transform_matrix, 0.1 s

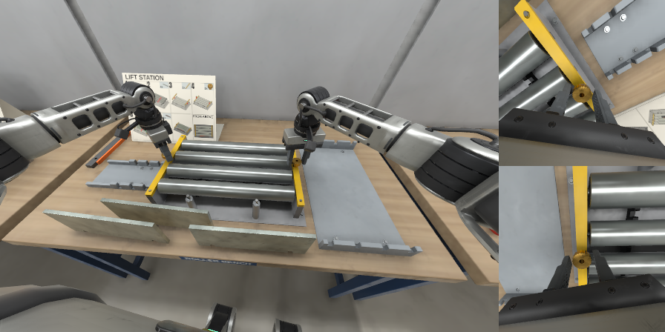R 549 -61 107, 0 -1 -100, -32 95 -1, 41. L 493 393 107, 0 0 -100, 64 77 0, 41. Base. Head 11 46. Camera 119 16 502, 68 14 -72, 20 -98 0
right matrix: -0.946 -0.324 0.003 0.549 -0.324 0.946 -0.011 -0.061 0.001 -0.011 -1.000 0.107; gripper: 0.041
left matrix: -0.768 0.641 0.001 0.493 0.641 0.768 0.003 0.393 0.001 0.003 -1.000 0.107; gripper: 0.041
base: 0.000 0.000 0.000
head: 0.200 0.801

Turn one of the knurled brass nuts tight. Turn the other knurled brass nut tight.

right matrix: -0.942 -0.335 0.005 0.549 -0.335 0.942 -0.012 -0.062 -0.001 -0.013 -1.000 0.107
left matrix: -0.775 0.632 0.001 0.493 0.632 0.775 0.003 0.393 0.001 0.003 -1.000 0.107
